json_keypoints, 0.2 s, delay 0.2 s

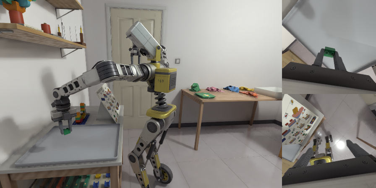R 345 -205 466, 0 0 -100, 0 -100 0, 110. L 249 593 123, 0 0 -100, -20 -98 0, 31. Base. Camera -447 936 503, 52 -82 -25, -84 -54 1
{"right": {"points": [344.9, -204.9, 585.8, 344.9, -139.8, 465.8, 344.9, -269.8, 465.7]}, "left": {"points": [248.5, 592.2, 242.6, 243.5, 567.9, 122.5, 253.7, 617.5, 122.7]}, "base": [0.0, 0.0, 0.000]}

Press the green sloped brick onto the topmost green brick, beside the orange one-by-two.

{"right": {"points": [345.0, -204.8, 585.8, 345.0, -139.8, 465.8, 345.1, -269.8, 465.7]}, "left": {"points": [317.0, 525.0, 270.3, 319.4, 515.5, 150.3, 313.7, 534.7, 150.3]}}
